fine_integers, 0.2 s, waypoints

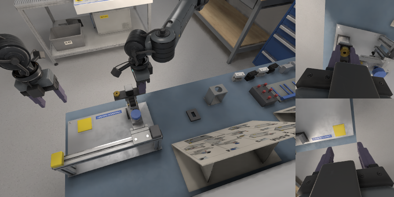R 226 -319 1046, 0 0 -100, 0 -100 0, 63. L 217 3 992, 0 0 -100, 100 3 0, 24. Base. Camera 625 -77 1500, -56 15 -82, 28 96 -2
22575,-31855,104593,31388,9,75,6347,21734,328,99159,21830,22563,4,2437,0,0,0

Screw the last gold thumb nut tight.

22608,-31841,104574,31389,9,81,6407,21827,366,99259,21829,22563,4,3437,-7,-8,0
